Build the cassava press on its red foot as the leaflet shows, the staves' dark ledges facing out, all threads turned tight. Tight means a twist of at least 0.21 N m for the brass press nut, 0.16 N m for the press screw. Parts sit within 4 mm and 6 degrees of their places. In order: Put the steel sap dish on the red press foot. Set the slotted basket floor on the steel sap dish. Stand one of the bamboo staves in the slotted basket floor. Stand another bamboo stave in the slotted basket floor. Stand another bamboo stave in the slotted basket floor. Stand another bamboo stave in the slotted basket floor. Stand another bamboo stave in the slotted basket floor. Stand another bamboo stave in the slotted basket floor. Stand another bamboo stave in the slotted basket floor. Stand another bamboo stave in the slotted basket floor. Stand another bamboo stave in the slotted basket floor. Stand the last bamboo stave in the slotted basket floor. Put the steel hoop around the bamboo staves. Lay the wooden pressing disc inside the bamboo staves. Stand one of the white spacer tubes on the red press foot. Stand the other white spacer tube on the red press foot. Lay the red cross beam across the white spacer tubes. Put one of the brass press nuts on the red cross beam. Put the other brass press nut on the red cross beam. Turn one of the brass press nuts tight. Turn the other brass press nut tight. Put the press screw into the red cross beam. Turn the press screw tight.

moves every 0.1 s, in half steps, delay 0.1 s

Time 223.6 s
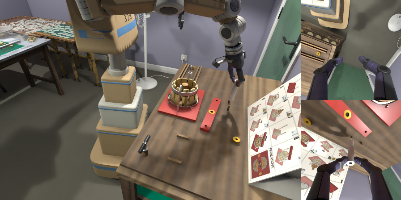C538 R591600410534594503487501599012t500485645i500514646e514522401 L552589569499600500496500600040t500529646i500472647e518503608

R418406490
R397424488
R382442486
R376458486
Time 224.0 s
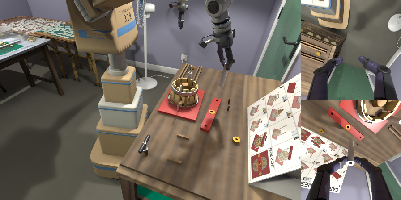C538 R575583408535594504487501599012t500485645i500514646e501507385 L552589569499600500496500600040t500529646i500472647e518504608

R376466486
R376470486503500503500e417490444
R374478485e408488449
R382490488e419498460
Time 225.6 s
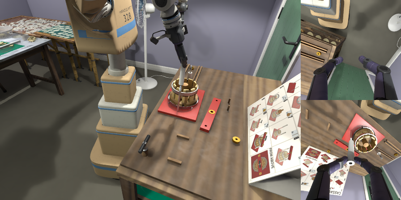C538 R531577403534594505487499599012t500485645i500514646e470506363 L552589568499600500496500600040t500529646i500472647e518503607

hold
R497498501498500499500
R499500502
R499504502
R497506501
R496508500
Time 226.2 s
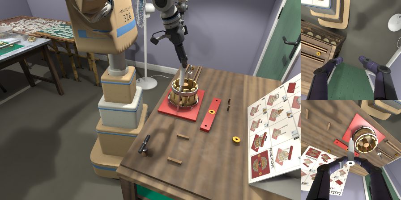C538 R532578403534594504487500599012t500485645i500514646e470506363 L552589568500600500496500600040t500529646i500472647e518503607

R496508500
R497508501
R497508501
R497506501
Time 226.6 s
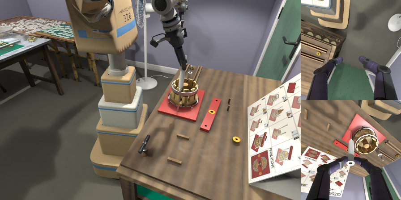C538 R531580403534594504487500599012t500485645i500514646e471507363 L552589568500600500496500600040t500529646i500472647e518503607

R497504501
R497502501
hold
hold
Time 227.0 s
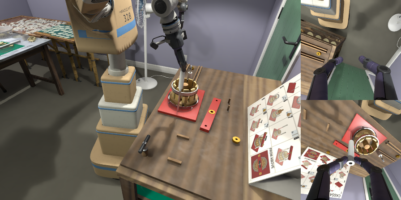C538 R531582403534594504487500599012t500485645i500514646e471508363 L552589568499600500496500600040t500529646i500472647e518503607

hold
R497514501
R497532501
R497548501
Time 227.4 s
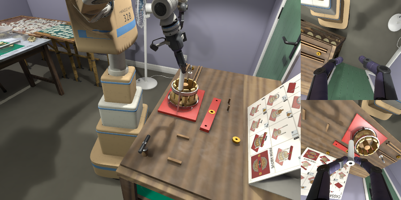C538 R531585403534594504487500599012t500485645i500514646e471509363 L552589569500600500496500600040t500529646i500472647e518503607

R497558501
R498560499
R497560501e515524500
R497562501
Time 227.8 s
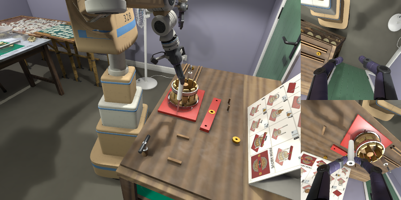C538 R531598403533594504487500599012t500485645i500514646e474515362 L552589568500600500496500600040t500529646i500472647e518503607

R497560501
R497554501
R498546499e513538501
R498530499e505532498
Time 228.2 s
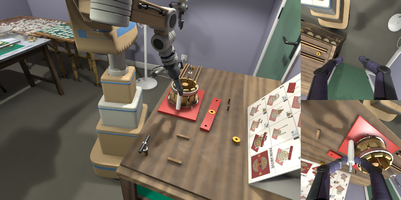C538 R531611403534594504487500599012t500485645i500514646e477521362 L552589568500600500496500600040t500529646i500472647e518503607

R497514501t500516493i500478490
R499504502t500505498i500492497
Rt500499500i500501500
Rt500497500i500503500
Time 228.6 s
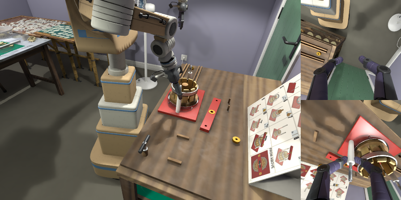C538 R531615403534594504487500599014t500485645i500515646e478525362 L552589568500600500496500600040t500529646i500472647e518503607

Rt500495500i500505500
Rt500493500i500507500
hold
R496496500
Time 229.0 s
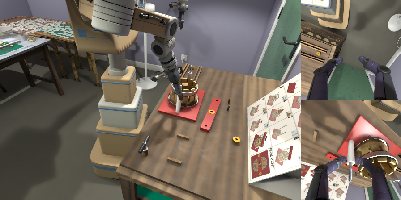C538 R532615403534594504487500599025t500478645i500520646e478525362 L552589568499600500496500600040t500529646i500472647e518503607

R496494500t500497500i500503500
R497480501
R499464502499504502500t500497500i500503500
R510464502499524508500
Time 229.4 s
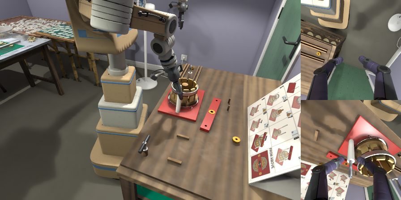C538 R531612403534594504488500599033t500475645i500524646e477525361 L552589568500600500496500600040t500529646i500472647e518503607

R523474503499546513500t500498500i500503500
R534488501500560515500
R540500502504564517500t500498500i500503500e570480555
R545506501506564518500
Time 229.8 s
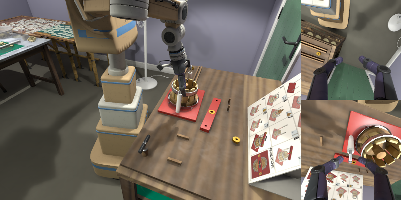C538 R537609403524597494523500597038t500473645i500527646e487519368 L552589569500600500496500600040t500529646i500472647e518503607

R548510498507562516500t500497500i500503500
R548514498507562514500
R551516497510564513500t500497500i500502500
R550516499513562510500
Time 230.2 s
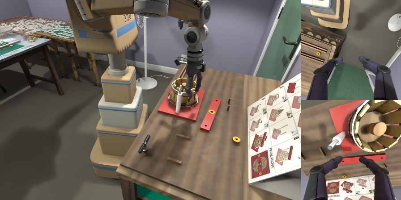C538 R548612403508599492566501575043t500470645i500530646e500520380 L552589569500600500496500600040t500529646i500472647e518503607

R549520496514564508500t500498500i500502500
R547522496515564506500
R545522495516562504500t500498500i500503500
R542524493516562502500
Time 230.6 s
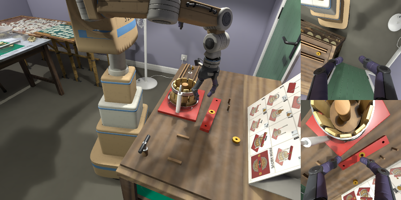C538 R559617403499600502593500536047t500468645i500531646e509527390 L552589569500600500496500600040t500529646i500472647e518503607

R539526494517564501500t500498500
R535528495516562498500
R529532497517564496500i500501500e513548538
R519536497515564495500e499542508
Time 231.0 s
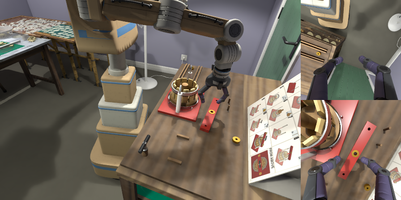C538 R568623402502599516599500488051t500466645i500533646e514537401 L552589569500600500496500600040t500529646i500472647e518503608

R510540496514558493500
R504538495509542493500
R497528497506520496500
R496514500501506498500
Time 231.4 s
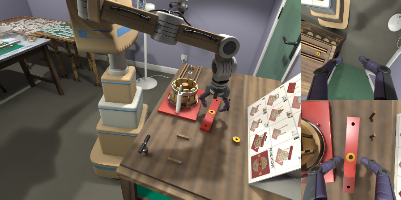C538 R571632402512597522588500453051t500466645i500534646e513545399 L552589568500600500496500600040t500529646i500472647e518503608

hold
R495496502501500498500
hold
hold
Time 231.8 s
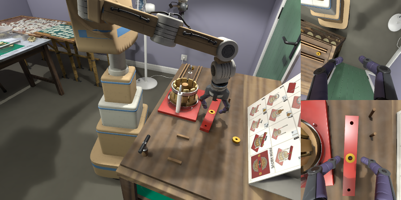C538 R571634402513597523588500452051t500466645i500534646e512546399 L552589569499600500496500600040t500529646i500472647e518503607

hold
hold
R491496501
R489494500
hold
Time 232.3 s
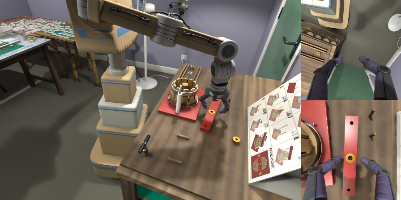C538 R571633402513597523588500452051t500466645i500534646e512546398 L552589569499600500496500600040t500529646i500472647e518503607

R492496503
hold
hold
R494510504
